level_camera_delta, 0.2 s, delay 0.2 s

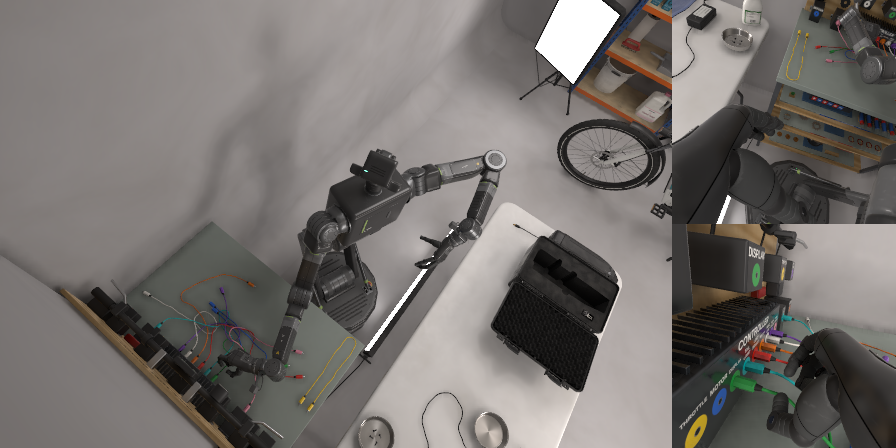R -224 1663 247, -63 75 -19, -67 -42 61, 10, tips 17 30 107, 18 65 108, 7 43 74, -10 40 66, -21 39 59. L 542 1462 697, -68 66 31, 18 -27 95, 96, tips 15 12 123, 21 -106 124, 4 -106 125, -13 -107 122, -28 -104 102. Base. Camera 1720, 11 87 48, 99 -13 0

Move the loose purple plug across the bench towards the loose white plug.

R503489512500501500501t500500500i500500499m500500500r500500500l501500500 L500500500500500500500 B500500500
